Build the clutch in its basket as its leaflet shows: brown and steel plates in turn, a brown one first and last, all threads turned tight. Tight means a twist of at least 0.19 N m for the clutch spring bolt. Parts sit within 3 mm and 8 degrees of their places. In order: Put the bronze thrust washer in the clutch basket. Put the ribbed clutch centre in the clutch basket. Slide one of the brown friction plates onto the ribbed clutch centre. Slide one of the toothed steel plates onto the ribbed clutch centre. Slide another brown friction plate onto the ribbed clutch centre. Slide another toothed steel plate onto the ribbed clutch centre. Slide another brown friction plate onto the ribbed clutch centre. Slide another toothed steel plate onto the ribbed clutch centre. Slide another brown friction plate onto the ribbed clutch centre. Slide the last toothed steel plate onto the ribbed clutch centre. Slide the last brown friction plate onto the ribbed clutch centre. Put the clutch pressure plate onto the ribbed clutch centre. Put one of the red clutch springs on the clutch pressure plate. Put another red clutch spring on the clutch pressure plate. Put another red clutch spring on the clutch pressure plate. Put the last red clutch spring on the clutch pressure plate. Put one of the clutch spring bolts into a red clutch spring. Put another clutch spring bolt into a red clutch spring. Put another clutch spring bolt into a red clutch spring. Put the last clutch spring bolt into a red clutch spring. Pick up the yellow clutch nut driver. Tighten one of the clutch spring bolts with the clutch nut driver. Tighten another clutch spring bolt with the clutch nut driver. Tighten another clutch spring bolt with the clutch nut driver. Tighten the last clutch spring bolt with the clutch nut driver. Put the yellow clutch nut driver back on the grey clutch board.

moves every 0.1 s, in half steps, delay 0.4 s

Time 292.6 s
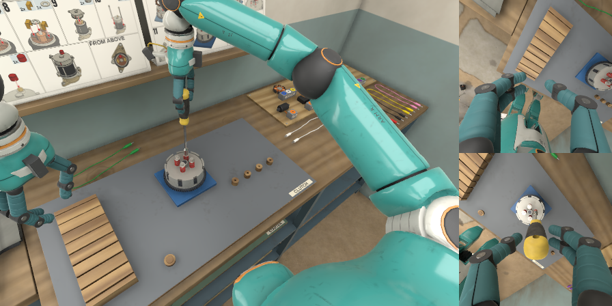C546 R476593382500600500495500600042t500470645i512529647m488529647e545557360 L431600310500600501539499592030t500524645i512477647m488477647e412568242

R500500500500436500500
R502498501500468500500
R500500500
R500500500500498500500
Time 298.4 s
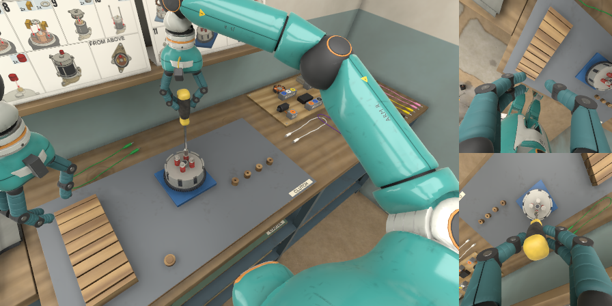C546 R477594382500600500401500485025t500479646i512520647m488521646e546550359 L431600310500600501539499592030t500524645i512477647m488477647e412568242

R500500500500380500500
R499500502500382500500i500502500
R498500499498380499500t500499500
R496500498498382499500
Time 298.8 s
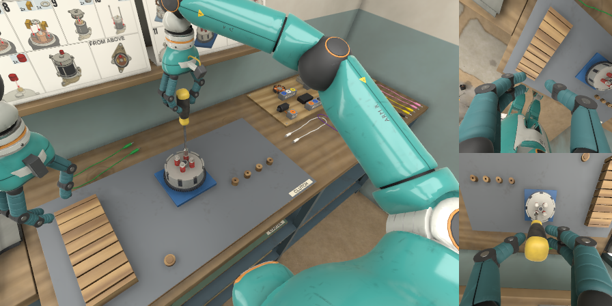C546 R476594382500600500436500423034t500474646i512525647m488526646e545551358 L431600310500600501539499592030t500524645i512477647m488477647e412568242

R496500498500380500500
R498500499500382500500
R500500500498382499500
R499500497498380499500
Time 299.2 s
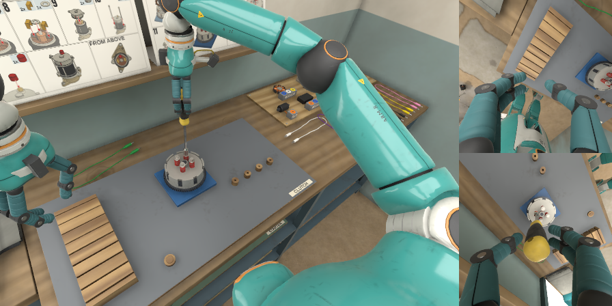C546 R476594382500600500520500402041t500470646i512529647m488529646e545553359 L431600310500600501539499592030t500524645i512477647m488477647e412568242

R499500497499382502500
R501500498499382502500
R501500498500382500500
R501500498498380499500
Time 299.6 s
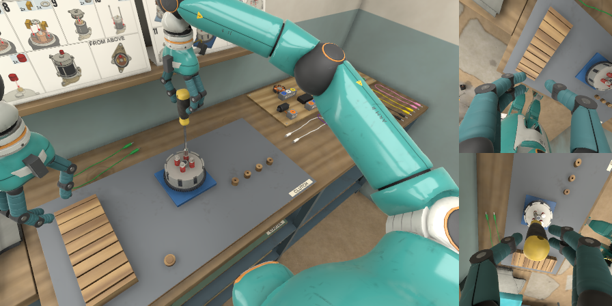C546 R476594382500600500589500453042t500470646i512529647m488529646e545554359 L431600310500600501539499592030t500524645i512477647m488477647e412568242

R501500498498380499500
R500500500500382500500
R500500500500382500500
R503500499498382499500
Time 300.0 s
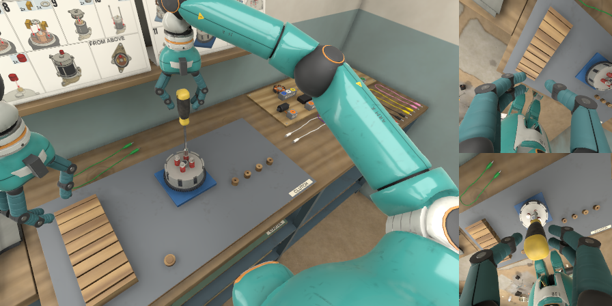C546 R476594382499600500592500539042t500470646i512529647m488529646e545555360 L431600310500600501539499592030t500524645i512477647m488477647e412568242

R503500499498382499500
R502500501499384502500
R502500501499382502500
R502500501498386499500
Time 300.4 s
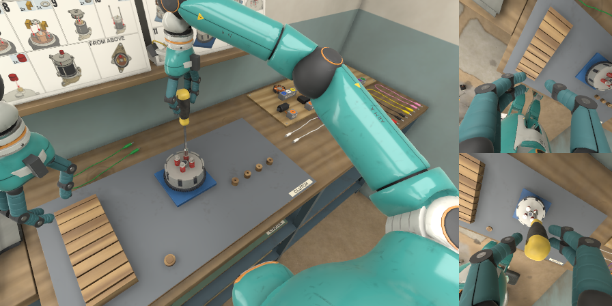C546 R476594382500600500527500596042t500470646i512529647m488529646e545556360 L431600310500600501539499592030t500524645i512477647m488477647e412568242

R502500501499408497500
R499500502500438500500
R499500502500466500500
hold
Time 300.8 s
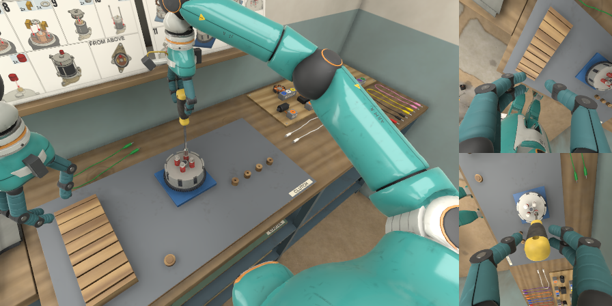C546 R477594382499600500443500582042t500470646i512529647m488529646e545557361 L431600310500600501539499592030t500524645i512477647m488477647e412568242

hold
hold
R500500500499502502500t500505500i500495500m500495500
R500500500501502503500
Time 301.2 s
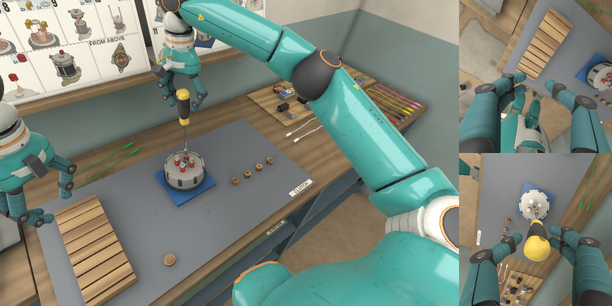C546 R477594382500600500410501544042t500470646i512529647m488529646e544558361 L431600310500600501539499592030t500524645i512477647m488477647e412568242

R500500500502502501500t500505500i500494500m500495500
R500500500500506500500t500505500i500494500m500495500
R500500500500518500500t500505500i500494500m500495500
R500500500500534500500t500505500i500494500m500495500
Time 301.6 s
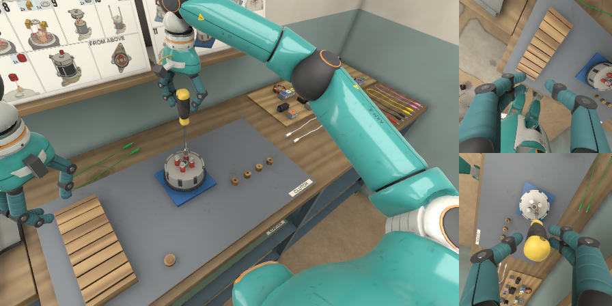C546 R477594382500600499410500544037t500472646i512527647m488527646e545558361 L431600310500600501539499592030t500524645i512477647m488477647e412568242

R498500499500566500500t500501500i500499500m500499500
R498500499500594500500t500509497i500493497m500495498
R498500499500606500500t500517493i500487495m500489496
R498500499502604501500t500523490i500483493m500484494
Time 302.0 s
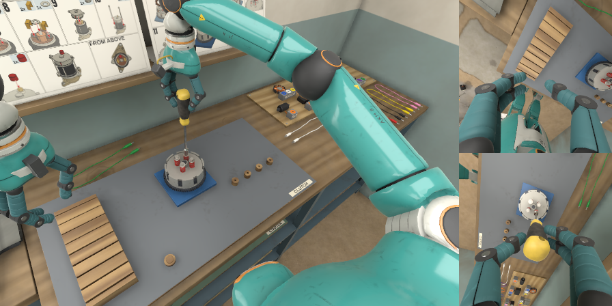C546 R477594382500600500415500553027t500477646i512521647m488521647e545558361 L431600310500600501539499592030t500524645i512477647m488477647e412568242

R498500499502580501500
R500498500500552500500i500483494m500484494e502490496
R500498500500538500500
R500498500500536500500
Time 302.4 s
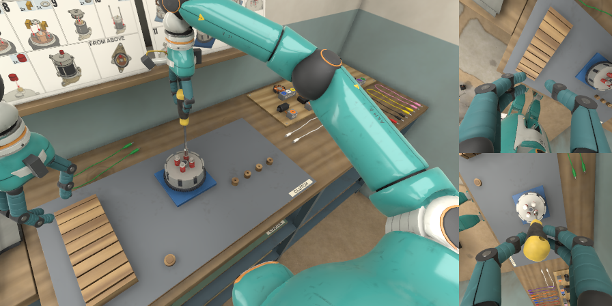C546 R476594382500600500468500595024t500479645i512520647m488520646e545557361 L431600310500600501539499592030t500524645i512477647m488477647e412568242

R500500500500536500500
R498500499500540500500
R498500499500566500500
R500500500500594500500
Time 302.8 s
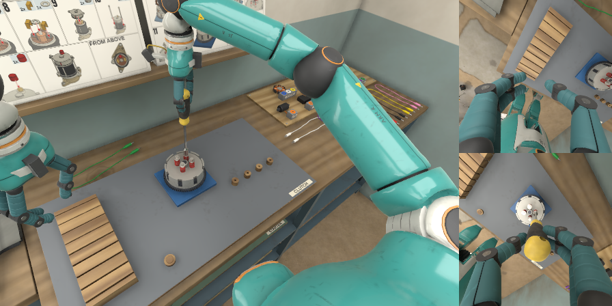C546 R476594382500600500507500600024t500479645i512520646m488520646e545556360 L431600310500600501539499592030t500524645i512477647m488477647e412568242

R499498502500608500500
R499498502503604499500
R497500501503586499500
R500498500500566500500
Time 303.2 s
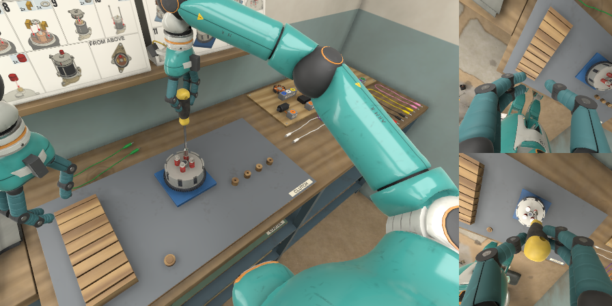C546 R476594382500600500548500588024t500479645i512520646m488520646e545556360 L431600310500600501539499592030t500524645i512477647m488477647e412568242

R502498501500552500500
R501500503500548500500
R499500502500548500500
R500498500500546500500
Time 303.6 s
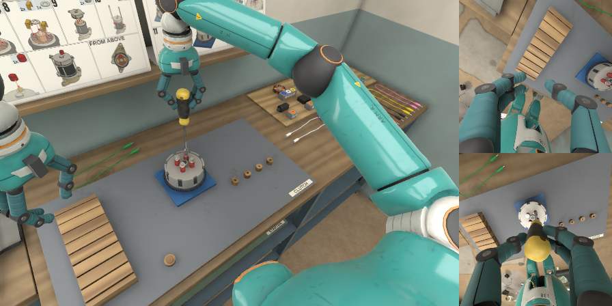C546 R475594382500600501593500536024t500479645i512520646m488520646e544555359 L431600310500600501539499592030t500524645i512477647m488477647e412568242

R500498500500546500500
R500500500500546500500
R500500500502546501500
R500498500503546499500
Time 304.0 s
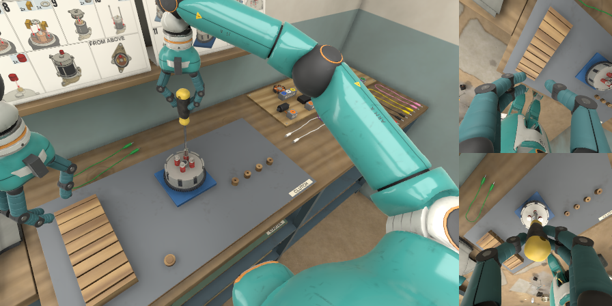C546 R476594382500600500600500500024t500479645i512520646m488520646e544555359 L431600310500600501539499592030t500524645i512477647m488477647e412568242

R502498501500546500500
R500498500500546500500
R502500501500546500500
R500498500500546500500
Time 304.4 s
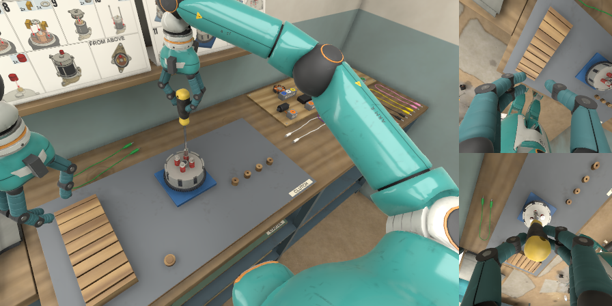C546 R476594382500600500594500466024t500479645i512520646m488520646e544554359 L431600310500600501539499592030t500524645i512477647m488477647e412568242

R500498500500546500500
R500500500500546500500
R500498500500546500500
R502498501500546500500
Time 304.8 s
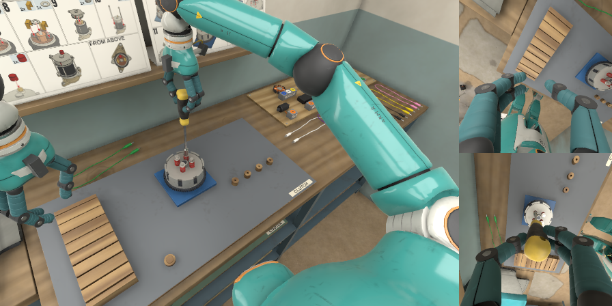C546 R476594382500600500577500436024t500479645i512520646m488520646e544554359 L431600310500600501539499592030t500524645i512477647m488477647e412568242

R500498500500546500500
R500498500501546498500
R500498500501546498500
R502498501502548501500
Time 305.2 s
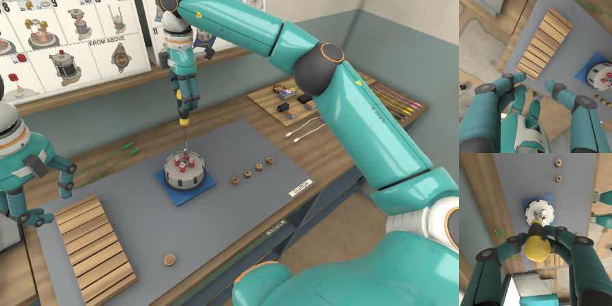C546 R476594383500600500551499414024t500479645i512520646m488520646e544554359 L431600310500600501539499592030t500524645i512477647m488477647e412568242

R502498501502548501500
R500500500498488499500
R498500499498468499500
hold
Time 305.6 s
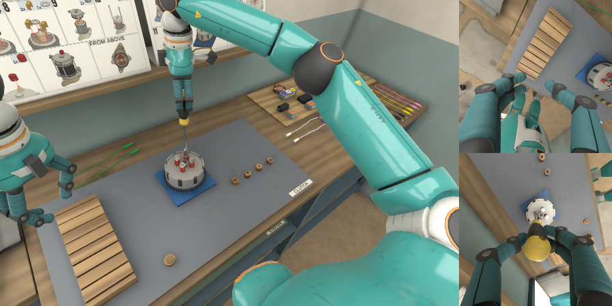C546 R476594383501600499519499402024t500479645i512520646m488520646e544553359 L431600310500600501539499592030t500524645i512477647m488477647e412568242

hold
hold
R500486500500496500500t500519493i500484495
R499472497500488500500t500517493i500486495m500486495
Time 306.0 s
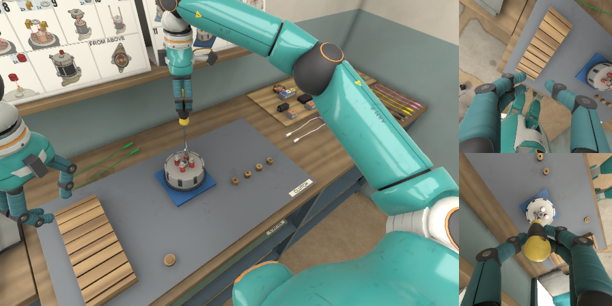C546 R476594383501600499520499402024t500479645i512520646m488520646e544554359 L431600310500600501539499592030t500524645i512477647m488477647e412568242

R499472493500462500500t500516494i500487496m500487496
R500482491500434500500t500515495i500488496m500488496
R499490488499414502500t500514495
R498494486499402502500i500489496m500489496
R500498487499396502500t500513496m500489497
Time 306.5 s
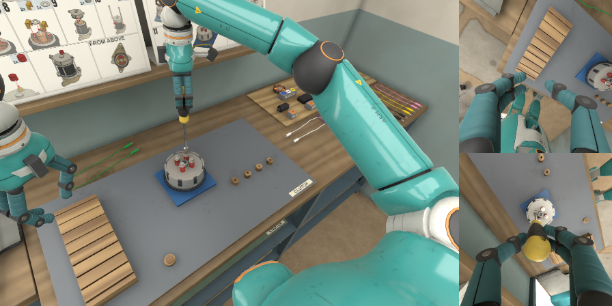C546 R476591383501600499524499403024t500479645i512520646m488520646e543552358 L431600310500600501539499592030t500524645i512477647m488477647e412568242

R500498487499396502500
R500498485499396502500
R500498485499396502500i500490497m500490497
R500498487500396500500
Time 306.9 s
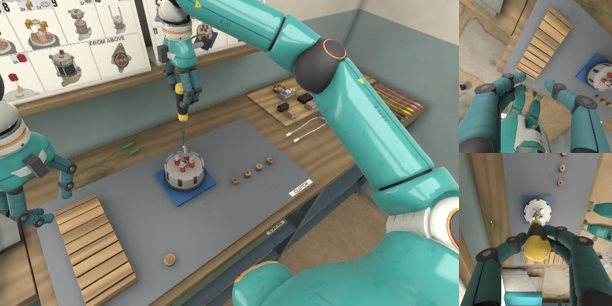C546 R476589380500600500574500433024t500479645i512520647m488520646e543552358 L431600310500600501539499592030t500524645i512477647m488477647e412568242

R498498486500396500500
R499498484499396502500
R500498487499394502500
R500498487501396503500e506488501
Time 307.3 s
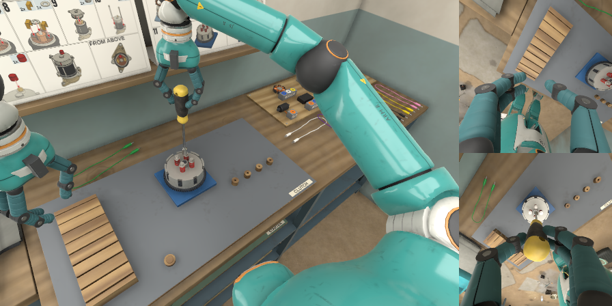C546 R475588377499600500600501505024t500478645i512519646m488520646e545552359 L431600310500600501539499592030t500524645i512477647m488477647e412568242

R498498486502398501500e508486497
R500496487502398501500
R500500487500404500500
R500504491500428500500
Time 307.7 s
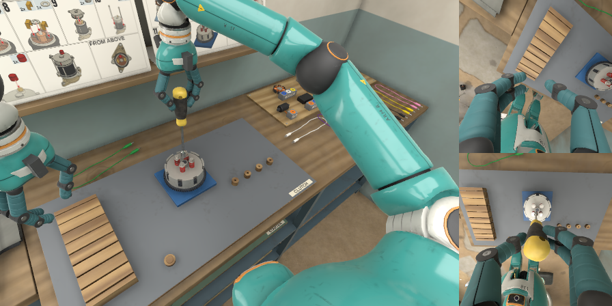C546 R475588374499600499567501574024t500479645i512520647m488520646e545553359 L431600310500600501539499592030t500524645i512477647m488477647e412568242

R500502496500456500500
R501500498499480502500
R501500498
R500500500500500500500
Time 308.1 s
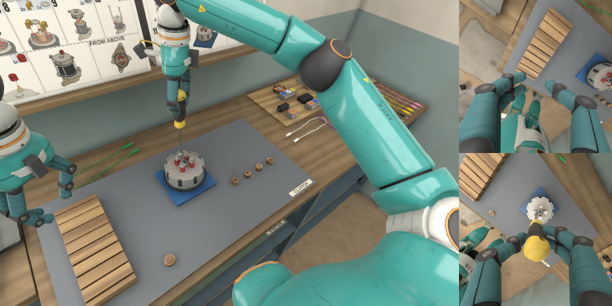C546 R475588371498600500499500600024t500479645i512520647m488520646e546552360 L431600310500600501539499592030t500524645i512477647m488477647e412568242

hold
hold
hold
hold
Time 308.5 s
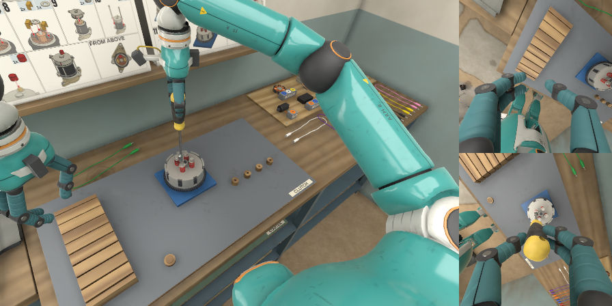C546 R475588370498600499478500598024t500479645i512520647m488520646e547553360 L431600310500600501539499592030t500524645i512477647m488477647e412568242

R499502497501498498500
R496506498502498496500
R496508498
R498510499
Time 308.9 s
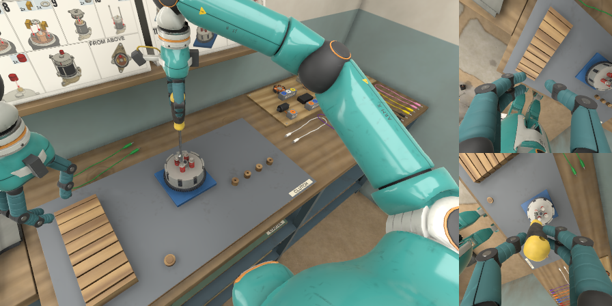C546 R475588370498600500479500598024t500479645i512520647m488520646e547553360 L431600310500600501539499592030t500524645i512477647m488477647e412568242

R500510500
R500508500
R500506500
R500506500
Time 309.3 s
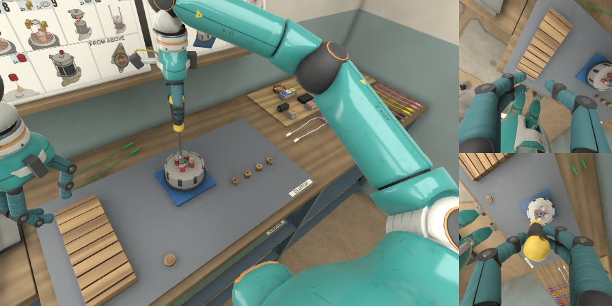C546 R474590370499600500478500597024t500479645i512520647m488520646e545553359 L431600310500600501539499592030t500524645i512477647m488477647e412568242

R500506500500506500500
R500506500501516498500
R500506500499534497500
R497506501500554500500
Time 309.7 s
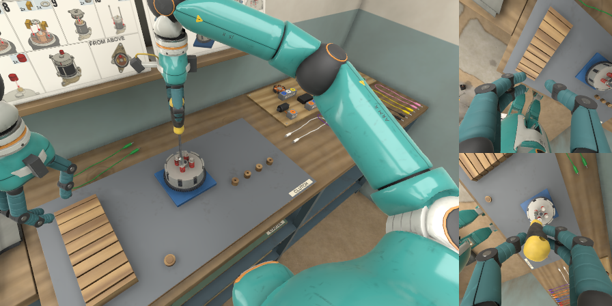C546 R474591370499600500478500597024t500479645i512520647m488520646e546554360 L431600310500600501539499592030t500524645i512477647m488477647e412568242

R497506501500570500500
R500506500500582500500
R500506500500590500500
R499506502501590498500
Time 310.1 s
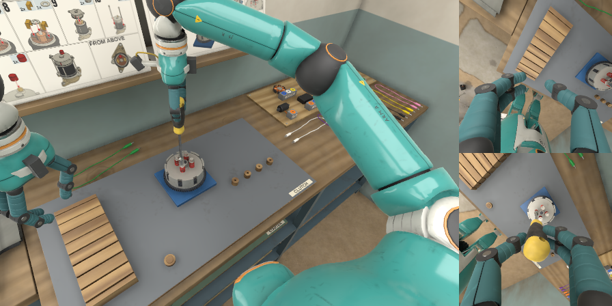C546 R474591370500600500496500600024t500479645i512520646m488520646e545554360 L431600310500600501539499592030t500524645i512477647m488477647e412568242

R499506502501590498500
R497506501500590500500
R499504502500590500500
R499504502500592500500
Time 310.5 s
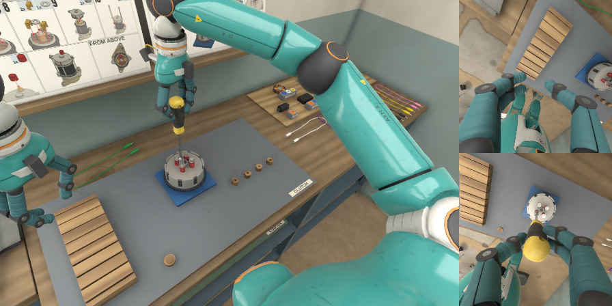C546 R474592370499600500554500584024t500479645i512519646m488520646e546553360 L431600310500600501539499592030t500524645i512477647m488477647e412568242

R499506502501590498500
R499504502501590498500
R499504502500590500500
R501502503502590501500
